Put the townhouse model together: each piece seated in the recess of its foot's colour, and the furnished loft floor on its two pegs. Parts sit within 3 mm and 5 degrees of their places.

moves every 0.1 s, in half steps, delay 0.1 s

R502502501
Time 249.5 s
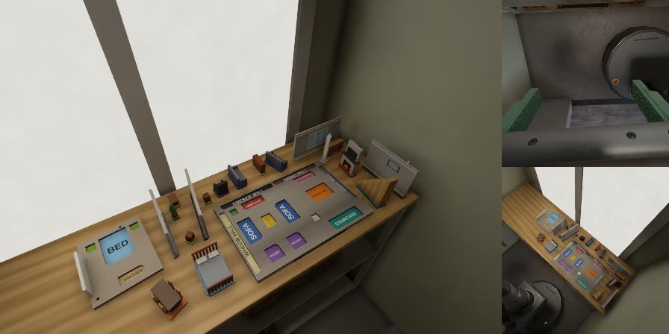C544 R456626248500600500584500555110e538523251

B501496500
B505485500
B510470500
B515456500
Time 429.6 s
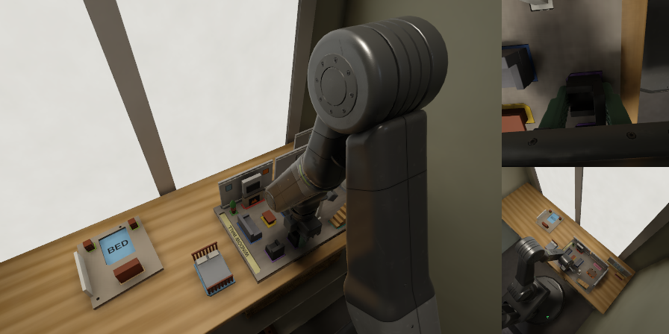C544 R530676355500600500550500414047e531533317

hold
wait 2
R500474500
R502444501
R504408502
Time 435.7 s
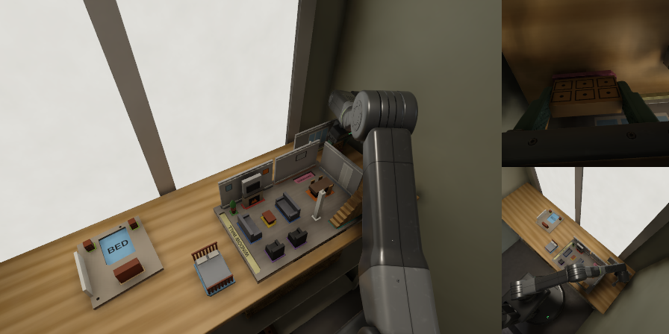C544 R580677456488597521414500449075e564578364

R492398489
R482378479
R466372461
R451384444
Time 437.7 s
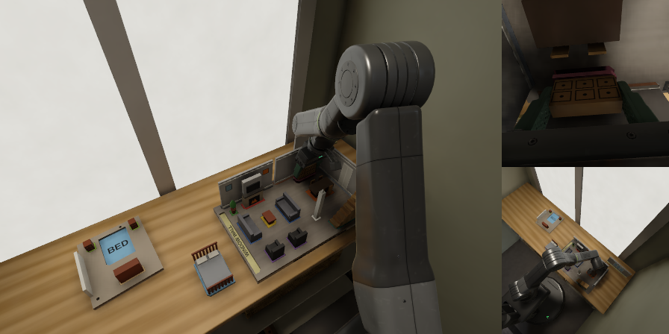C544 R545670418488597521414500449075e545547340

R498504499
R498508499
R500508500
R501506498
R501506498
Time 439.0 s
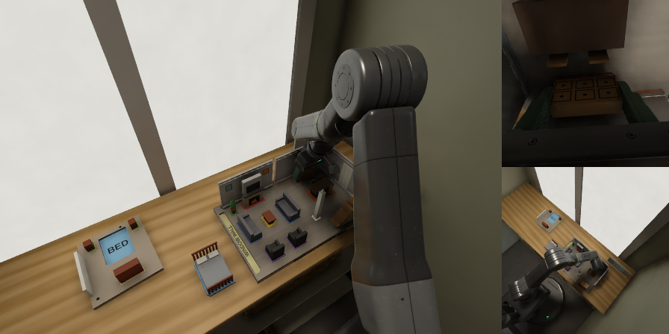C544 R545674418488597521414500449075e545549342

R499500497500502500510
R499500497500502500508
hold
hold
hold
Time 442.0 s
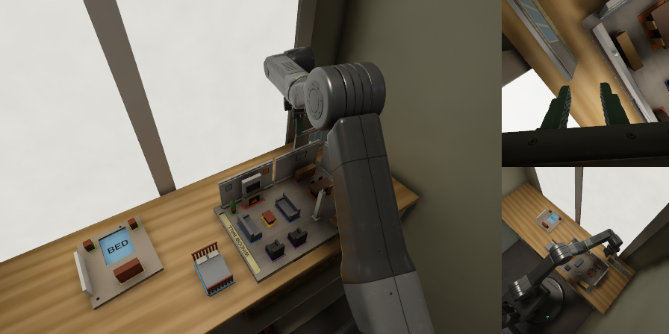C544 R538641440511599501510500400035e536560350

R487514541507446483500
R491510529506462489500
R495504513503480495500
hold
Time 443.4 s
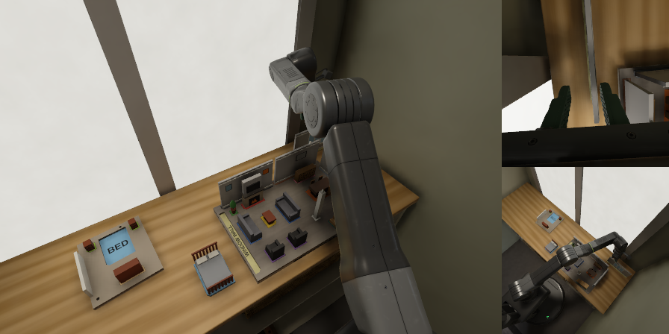C544 R551644455521597512550500414035e539569358

R545566513503500499500
R522568505
R509554500
R504530497500500500500
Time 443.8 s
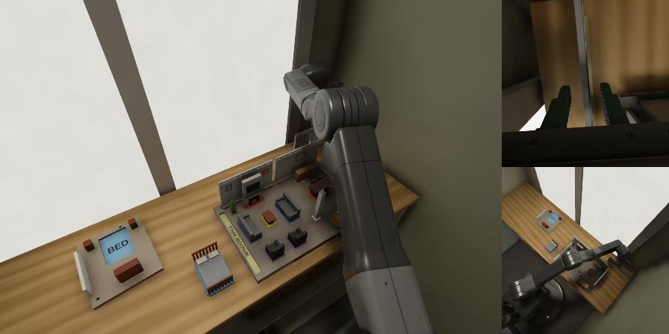C544 R562656459521597512550500414035e544576363

hold
hold
R498500499500500500465
hold
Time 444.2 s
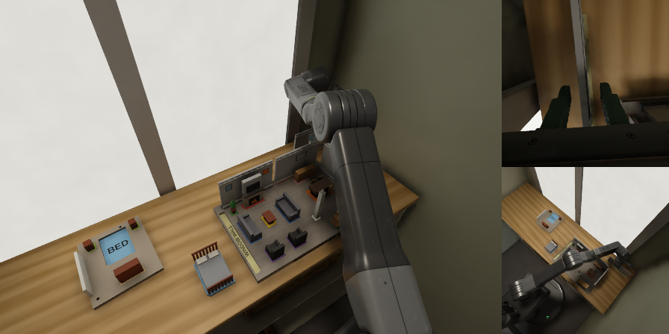C544 R562660459521597512550500414035e544577363

R499500497
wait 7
R499498497
hold
hold
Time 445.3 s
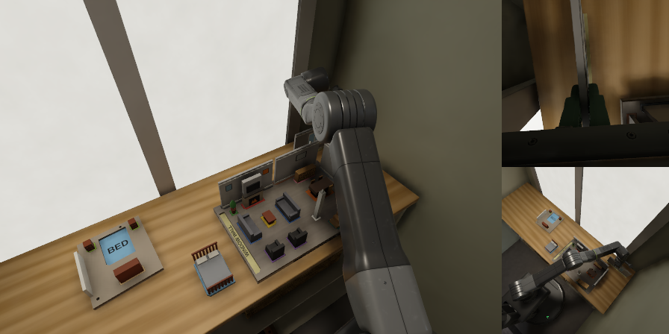C544 R562660459521597512550500414008e544577363

hold
R499468497
R499434497
R498396492502498501500
R496374482500496500500
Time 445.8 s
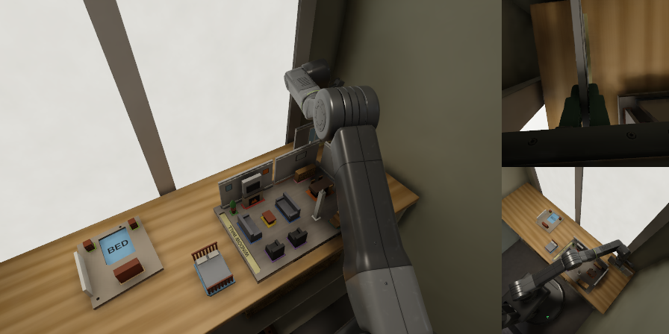C544 R562651458521597512551500414008e544575362

R490362468500490500500
R483370452500484500500
R475390428500478500500
R466412407500472500500
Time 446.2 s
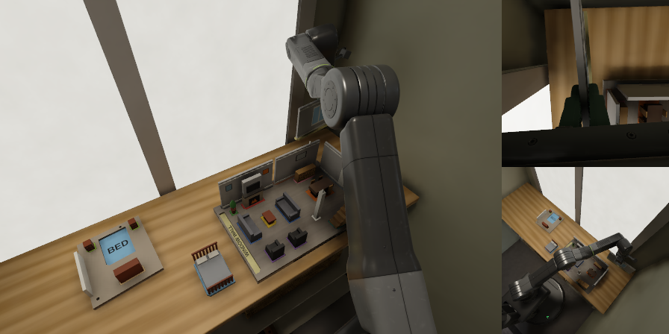C544 R559624451520597515558500419008e544560353

R455444390500464500500
R448474381500460500500
R444496379500458500500
R442506380498458499500
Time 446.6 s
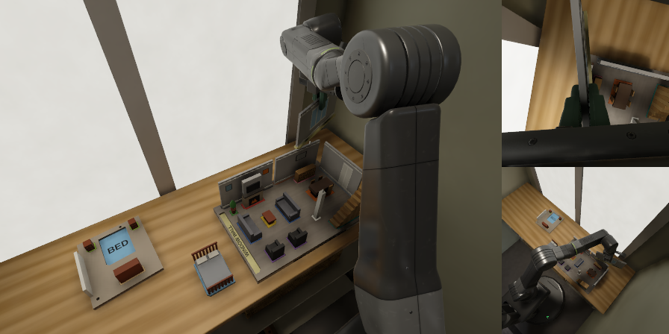C544 R549614428515597520578501437008e543539329

R437508380497456501500
R433508383499454502500
R429508387499454502500
R424510391498454499500
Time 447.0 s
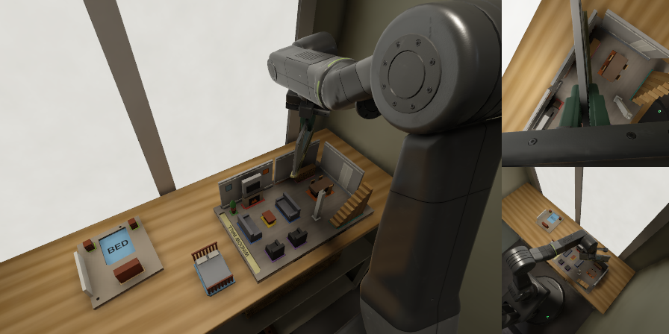C544 R536615403508597524594501466008e543526306

R421510394498454499500
R417510397499452502500
R411508403499452502500
R407510407499452502500
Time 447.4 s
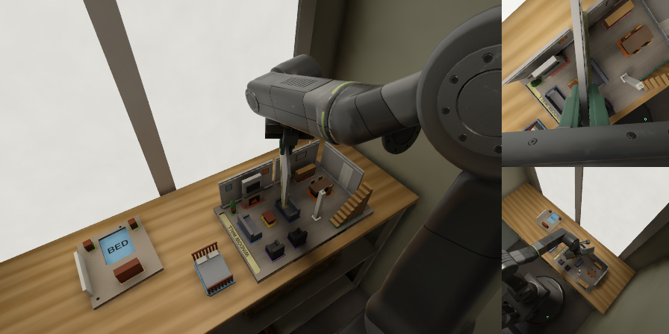C544 R519617381499597525600501500008e544521289

R402518411499450502500
R404530417497452501500
R411558430497458501500
R423588445499464502500
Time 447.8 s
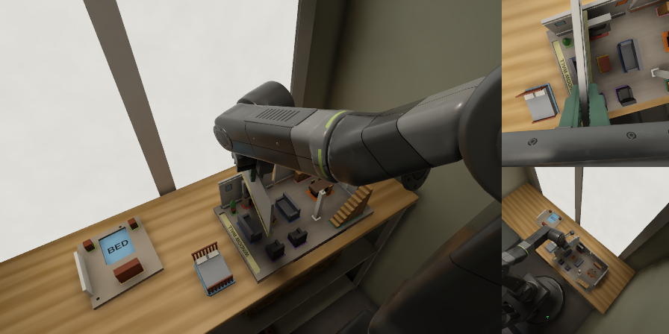C544 R499622362491597523594501535008e545520280

R444614465499474502500
R466624479500484500500
R484608492
R493576496
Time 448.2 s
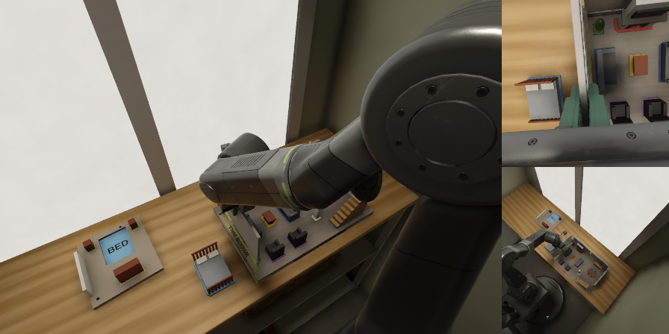C544 R488646355487597521586501551008e534522287

R499540502
R500514500
hold
R500500500
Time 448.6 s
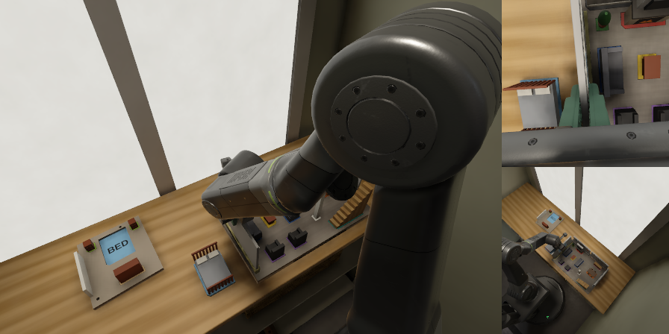C544 R488653355487597521586501550008e527525293

hold
hold
R502502501
R501504503
hold
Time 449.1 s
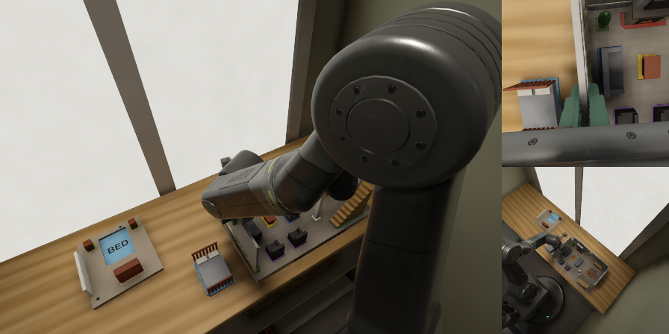C544 R488653355487597521586501550008e527525293

hold
hold
R502504501
R502508501499498502500
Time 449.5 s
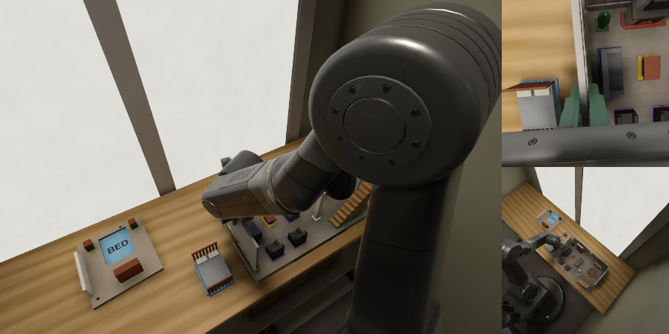C544 R488653355487597521586501550008e527525293

R500508500
R500506500500500500500
R501508498
R501510498
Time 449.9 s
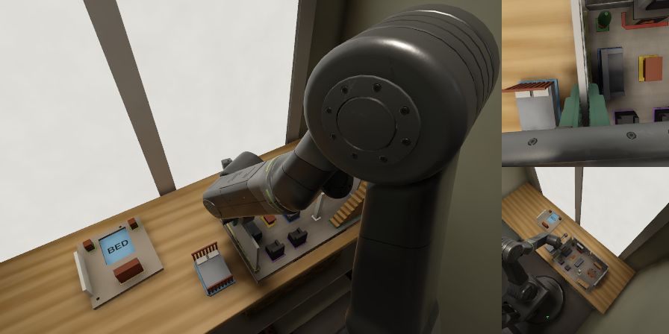C544 R488655356487597520586501551008e526526294

R500510500
R500510500
R503508499
R503512499
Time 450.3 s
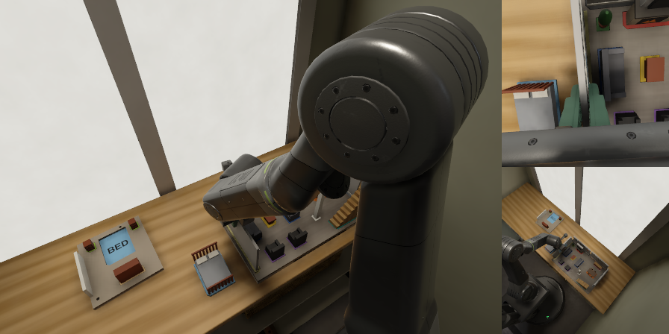C544 R488656356486597520586501551008e525526295

hold
hold
R501502498
R501492498
R501486498
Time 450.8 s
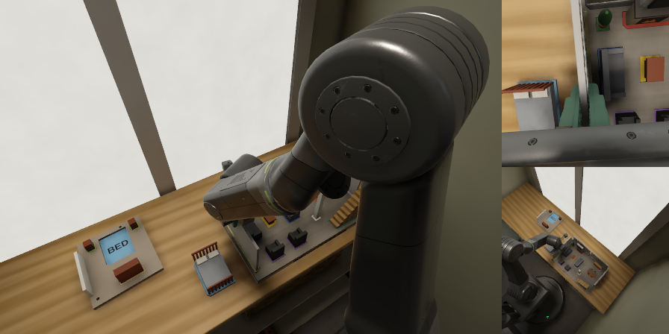C544 R488656356486597520586501551008e525526295

R501484498
R500490500
hold
hold
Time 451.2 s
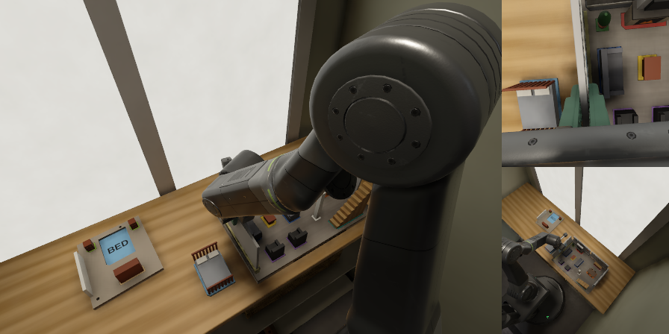C544 R488653356487597520586501551008e527525294

hold
R499504497
R497506496
R499508497
R501508498
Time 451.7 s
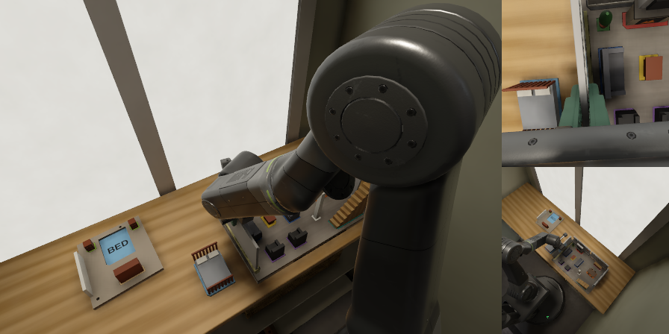C544 R487654355487597520586501551008e526526294

R501508498
R500510500
R502514501
R502514501
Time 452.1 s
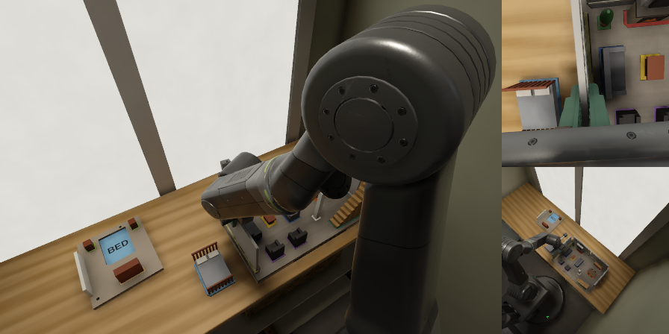C544 R487655355487597519586501551008e525526294

R500516500
R501518498
hold
hold
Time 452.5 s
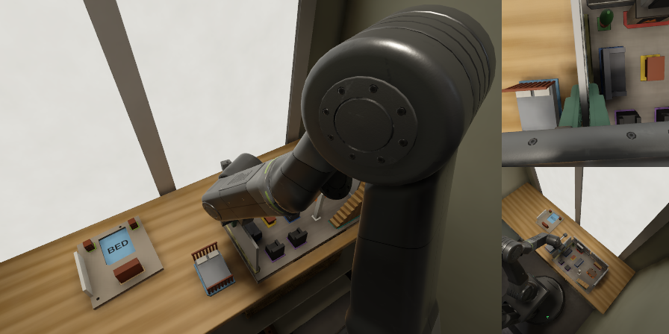C544 R487655355486597520586501551008e525526295

R503508499
R503498499
R503492499
R500486500
R500490500
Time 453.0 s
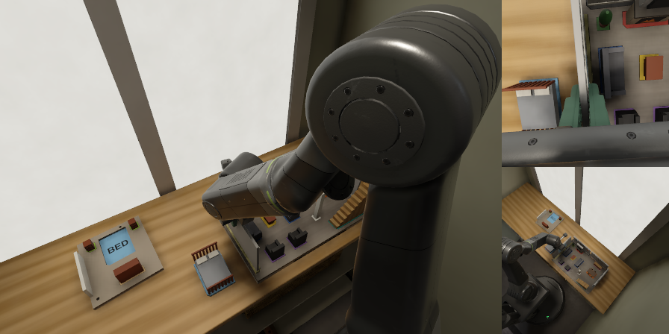C544 R488654355487597520586501551008e526526294

hold
hold
R500504500
R501508498
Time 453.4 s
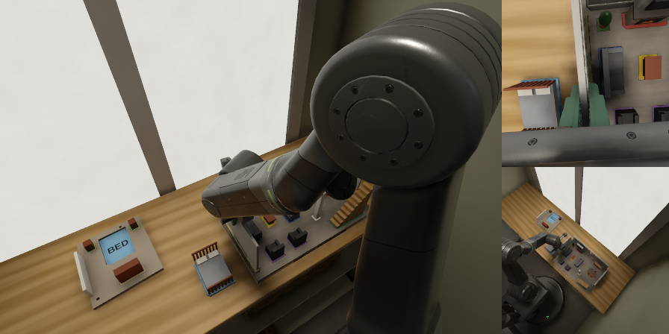C544 R488653355487597520586501551008e527525293

R501508498
R500508500
R500508500
R500510500
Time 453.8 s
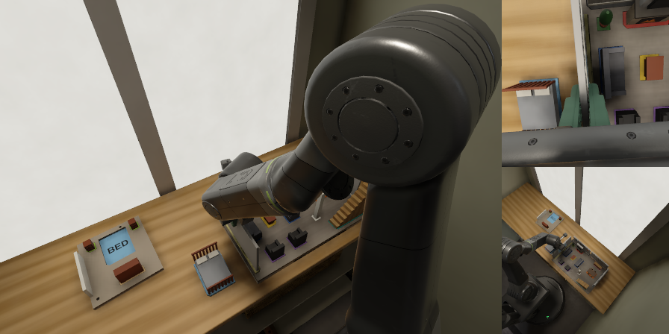C544 R487655355487597520586501551008e526526294

R501510498
R501512498
R501512498
R502512496
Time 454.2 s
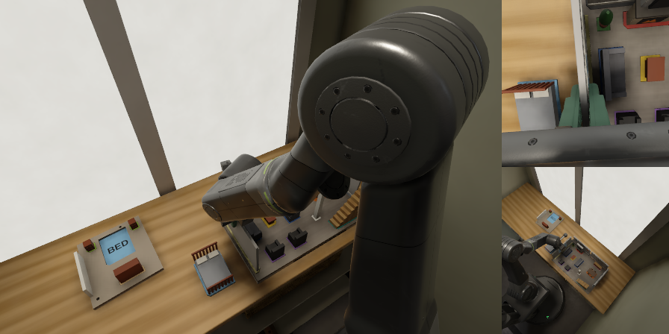C544 R487656355487597520586501551008e525526295

R502508496500500500500
hold
hold
hold
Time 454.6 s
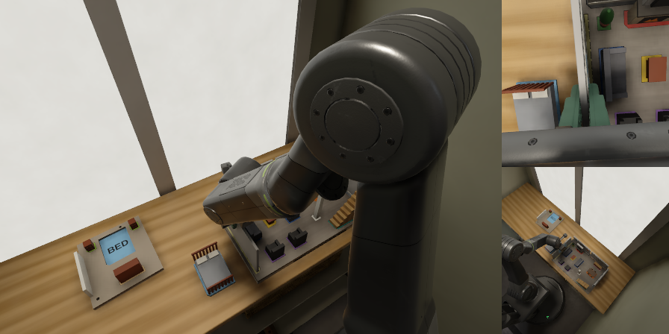C544 R487657355487597521586501551008e524527295

R501502498498500499510
R501502498498500499508
hold
hold
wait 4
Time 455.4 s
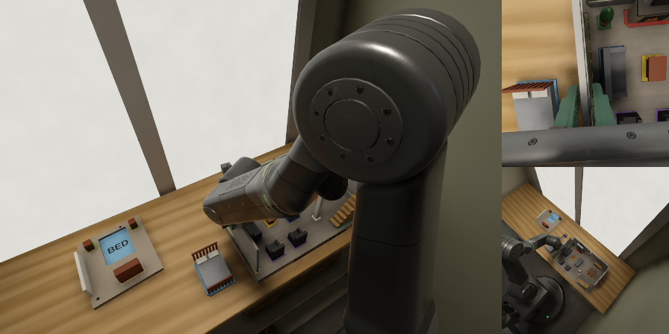C544 R488657355487597521586501551016e524527295

hold
hold
hold
hold
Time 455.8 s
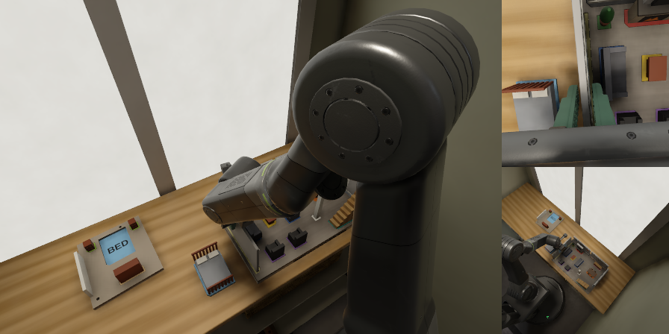C544 R487657355487597520586501551016e524527296

hold
R500478500
R501452498
R502430496
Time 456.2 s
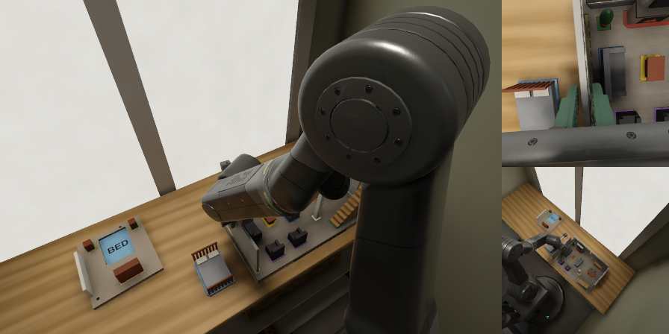C544 R487654355487597520586501551016e525526295

R496426491498500499540
R485446465493500496540
R471474435487500491540
R459506408480502487540
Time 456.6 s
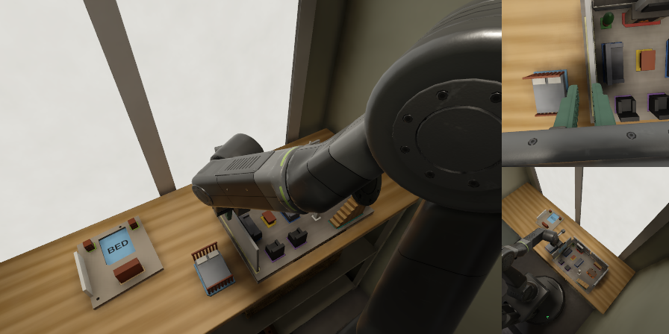C544 R485641350489598517586501551026e533522286

R453530398478502486540
R460560410480500487540
R470580429484500492500
R483578459489502494500
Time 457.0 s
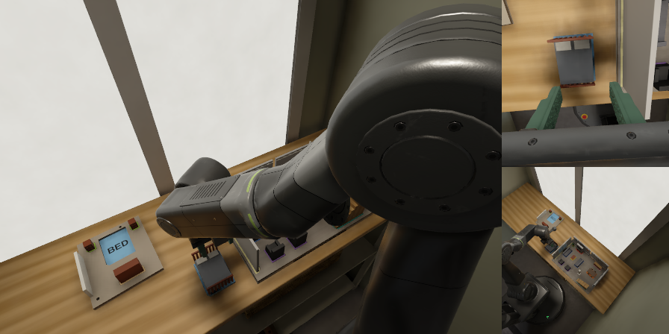C544 R477649331499600503586499550068e526524284

R493560483
R500534496
hold
hold
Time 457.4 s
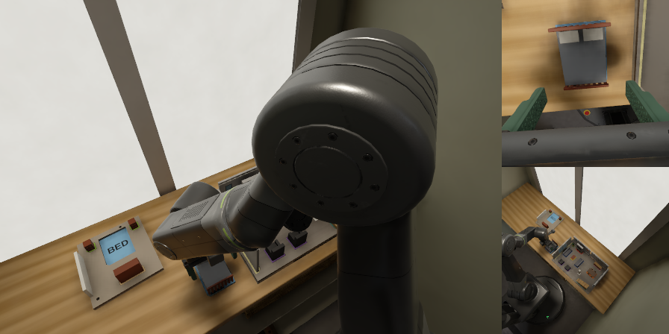C544 R475659327501600500587499549096e516528288

hold
R494522511
R490546519
R487568525
R487578525499498502500
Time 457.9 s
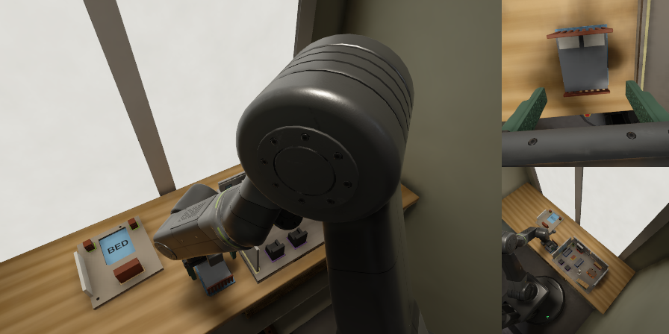C544 R474664329501600500587499549096e512530290

R491572518
R496556507
R500532500
hold
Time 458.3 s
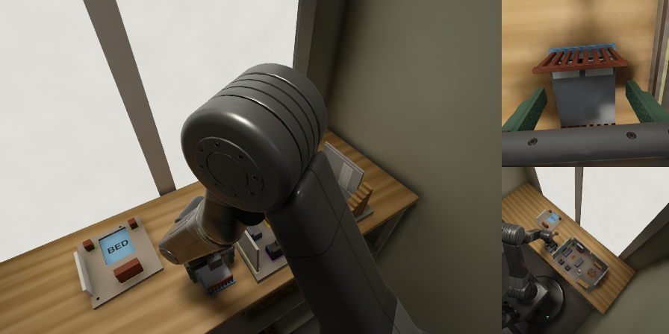C544 R472678332500600500586500550096e500539298

hold
R503500499500500500467
hold
hold
R500500500
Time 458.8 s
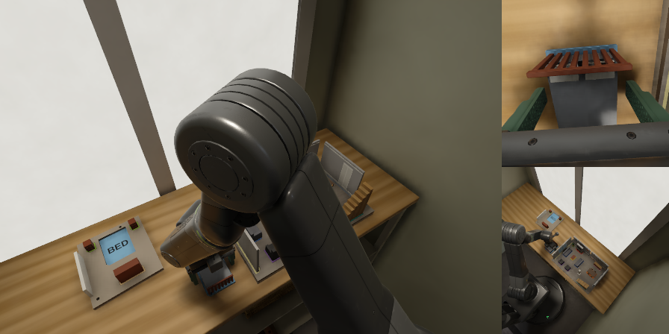C544 R472680332500600500586500550096e499539299

hold
hold
hold
R500500500500500500491
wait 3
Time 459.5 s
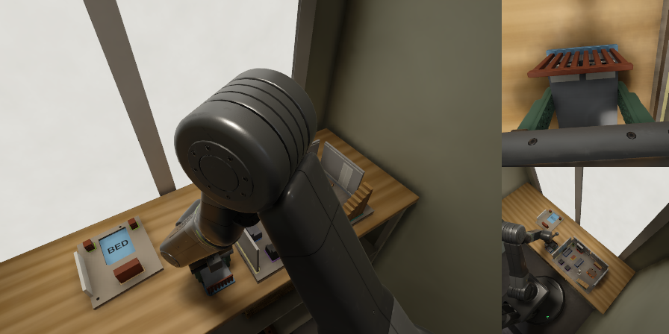C544 R472680332500600500586500550069e499539299

hold
hold
R501500498
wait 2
R503500499
hold
R500496500
R497476501
R489452503
R458436511
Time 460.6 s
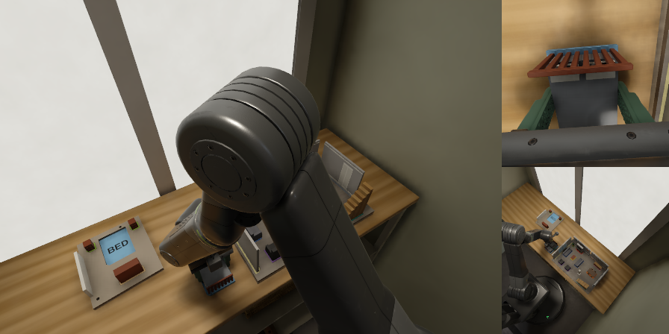C544 R472678332500600500586500550069e501538298

R420432523500498500500
R391444530500496500500
R376460533500494500500
R370472535
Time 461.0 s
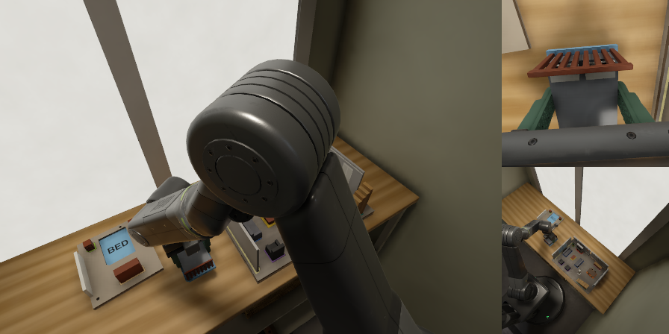C544 R457664337500600500586500551069e502536295

R369474537499496502500
R371476538501496503500
R371480538501496503500
R372492536502496501500
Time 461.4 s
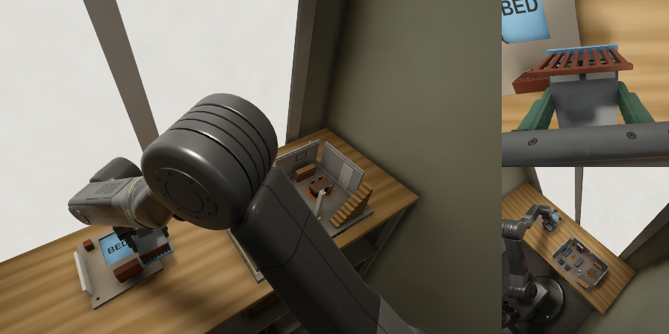C544 R429658344500600499584500554069e489547299

R375510535500494500500
R398546529
R427574522501498503500
R462578511
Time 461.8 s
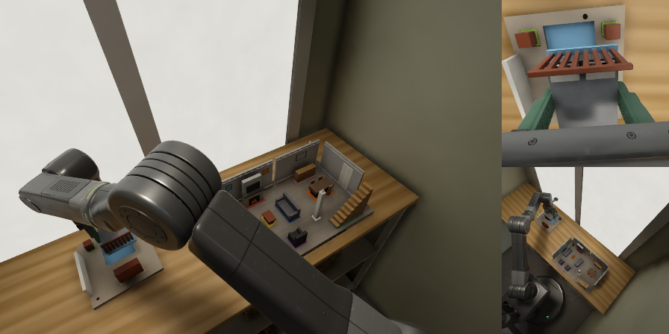C544 R403661351501600499582499557069e473566304

R486562504
R497534501
hold
R503500499
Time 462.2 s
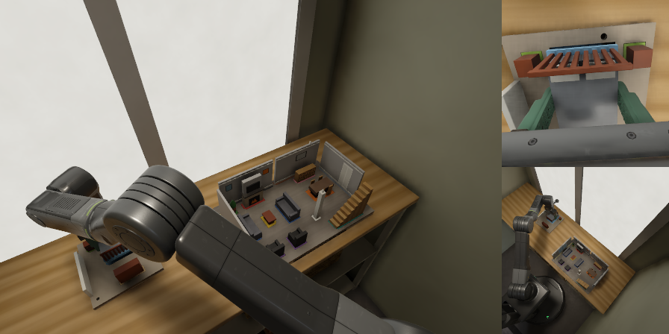C544 R398674353500600500582500557069e467576306

hold
hold
R503502499
R503506499500498500500
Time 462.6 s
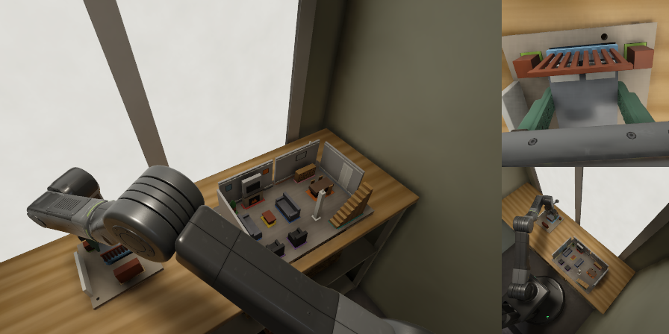C544 R398675353500600500582500557069e467576306

R503508499
R502506501
R503506499
R503506499
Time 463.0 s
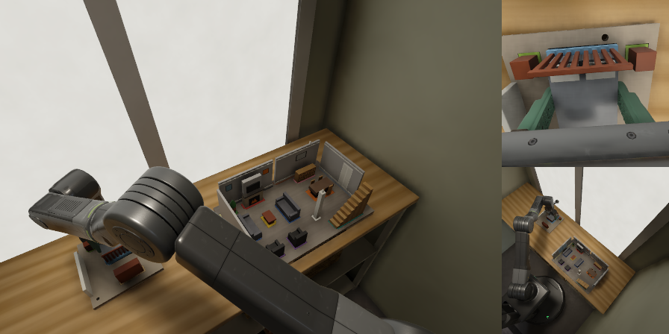C544 R398676353500600500582500558069e467577306

R501508498
R500510500
R503508499
R503504499
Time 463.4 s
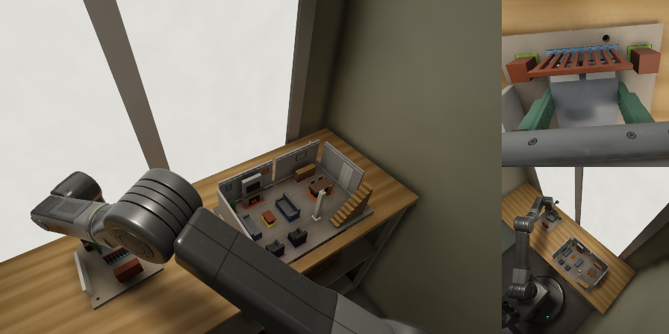C544 R398678353500600500582500558069e466578306

hold
hold
R502500501499500502510
R502500501499500502508
R503500499
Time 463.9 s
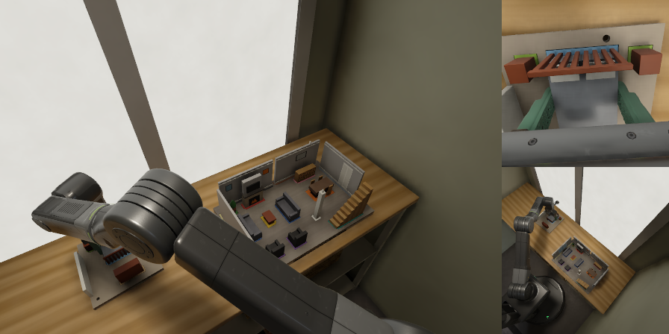C544 R398679353500600499582500558069e466578306

hold
hold
hold
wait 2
R500474500
